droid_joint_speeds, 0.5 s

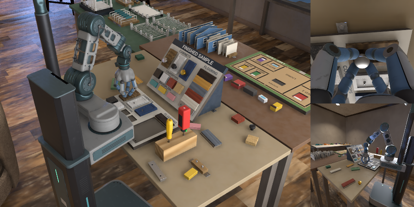R joints -89 80 17 127 0 36 68, 366 213 52, 0 0 -100, 51 -86 0, 25, tips 0 -22 157, 22 0 157, 0 22 157, -22 0 158. Torso joints 574. Base. Camera -657 -1077 1137, 57 59 -58, 71 -70 -1

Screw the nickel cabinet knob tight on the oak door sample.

[-0.03, 0.04, 0.02, -0.03, -0.01, 0.01, 2.23, 0.94, 0.000, 0.000, 0.000, 0.000, 0.000, 0.000, 0.000, 0.000, 0.000, 0.000, 0.000, 0.000, 0.000, 0.000, 0.000, 0.000]
